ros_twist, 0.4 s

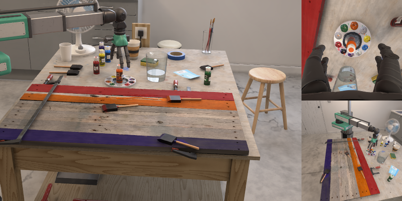R 204 783 122, 0 0 -100, -96 27 0, 126, tips 19 -74 147, 18 74 147, -18 73 147, -18 -74 147. Camera 1855 -496 874, -67 61 -42, 67 75 3

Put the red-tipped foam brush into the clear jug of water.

twist: {linear: {x: 0.055, y: -0.029, z: 0.001}, angular: {x: 0.00, y: 0.01, z: -0.56}}
gripper: {position: 0.109}
thumb: {thumb_x: 0.000, thumb_y: 0.031, thumb_z: 0.000}
index: {index_x: 0.000, index_y: -0.031, index_z: 0.000}
middle: {middle_x: 0.000, middle_y: -0.031, middle_z: 0.000}
ring: {ring_x: 0.000, ring_y: 0.029, ring_z: 0.000}
